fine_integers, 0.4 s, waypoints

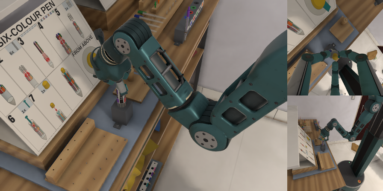R 486 -84 178, 7 -36 -93, -95 -32 5, 29, tips 0 -23 152, 20 11 152, -20 12 152. Base. Camera 146 419 760, 32 -61 -73, -89 -46 0
48621,-8444,17795,23260,-16557,3959,2945,0,-2302,15220,1975,1140,15205,-2014,1163,15188,0,0,0

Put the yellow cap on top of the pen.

48686,-8493,17656,23267,-16555,3974,2204,0,-1902,15220,1676,941,15206,-1716,964,15188,-1,0,3
